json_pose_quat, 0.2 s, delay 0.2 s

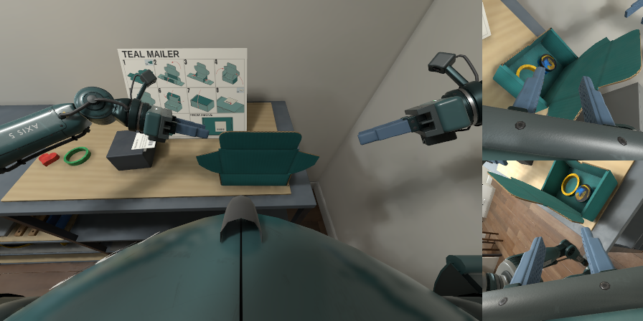R 369 -255 251, 15 76 -64, 66 -55 -50, 46. L 438 98 204, 13 -89 -43, -83 -34 44, 44. Base. Head 0 52. Camera 104 0 510, 62 0 -79, 0 -100 0
{"right": {"position": [0.369, -0.255, 0.251], "rotation": [0.368, -0.855, -0.295, -0.217], "gripper": 0.046}, "left": {"position": [0.438, 0.098, 0.204], "rotation": [0.439, 0.759, -0.373, 0.304], "gripper": 0.044}, "base": [0.000, 0.000, 0.000], "head": [0.000, 0.906]}

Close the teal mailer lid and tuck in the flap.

{"right": {"position": [0.419, -0.252, 0.184], "rotation": [0.484, -0.707, -0.407, -0.316]}, "left": {"position": [0.398, 0.114, 0.221], "rotation": [0.478, 0.534, -0.500, 0.486]}}
